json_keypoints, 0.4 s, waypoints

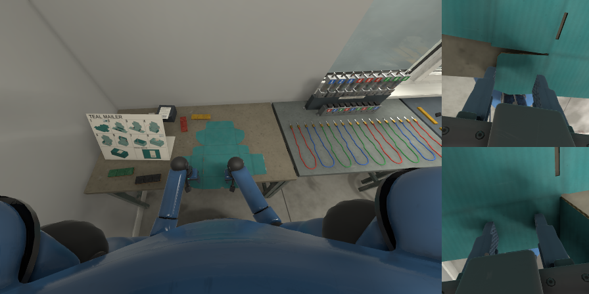R 382 -93 15, 0 0 -100, -3 -100 0, 50. L 389 131 36, 0 -13 -99, -3 -99 13, 50. Base. Camera 95 -5 858, 53 -4 -85, -7 -100 0
{"right": {"points": [381.3, -92.8, 134.7, 383.0, -57.9, 14.6, 380.6, -127.8, 14.7]}, "left": {"points": [388.9, 146.7, 155.4, 387.5, 96.3, 41.0, 389.6, 165.6, 31.8]}, "base": [0.0, 0.0, 0.000]}

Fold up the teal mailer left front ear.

{"right": {"points": [381.7, -92.9, 123.8, 382.7, -58.1, 3.8, 380.8, -128.1, 3.9]}, "left": {"points": [391.3, 158.9, 138.6, 389.0, 95.5, 30.8, 391.0, 163.7, 13.6]}, "base": [0.0, -0.1, 0.000]}
